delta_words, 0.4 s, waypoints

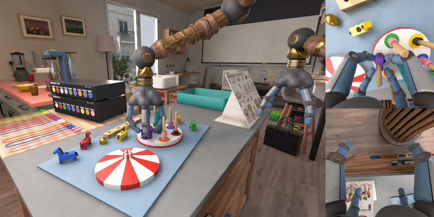R 517 216 682, 0 100 0, -100 0 -3, 195, tips 0 -110 179, 109 0 179, 0 109 179, -109 0 179. L -68 278 652, 0 100 0, -1 0 100, 46, tips 0 33 178, 33 0 179, 0 -33 179, -33 0 178. Base. Camera 346, 0 28 96, 100 0 0

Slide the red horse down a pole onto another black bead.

R right 0 L left 11 up 72 near 3 cw 2 close 1t500500501i500499500m499500501r500500500 B500500500
